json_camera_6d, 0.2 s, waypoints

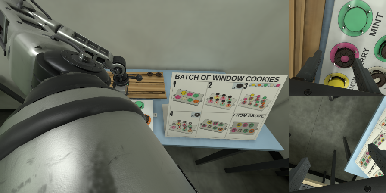R 306 110 37, 0 64 77, -54 -64 54, 110. L -108 9 572, 0 64 77, -4 77 -64, 58. Base. Head 57 50. Camera 500, 0 -64 -77
{"right": {"position": [0.306, 0.110, 0.037], "rotation": [-0.839, 0.416, -0.350, -0.544, -0.643, 0.540], "gripper": 0.110}, "left": {"position": [-0.108, 0.009, 0.572], "rotation": [0.999, 0.033, -0.028, -0.043, 0.766, -0.641], "gripper": 0.058}, "base": [0.000, 0.000, 0.000], "head": [0.995, 0.872]}

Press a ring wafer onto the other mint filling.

{"right": {"position": [0.306, 0.110, 0.037], "rotation": [-0.839, 0.416, -0.350, -0.544, -0.642, 0.540], "gripper": 0.110}, "left": {"position": [-0.058, -0.067, 0.622], "rotation": [0.999, 0.033, -0.028, -0.043, 0.766, -0.642], "gripper": 0.058}, "base": [-0.001, 0.000, 0.000], "head": [0.994, 0.872]}
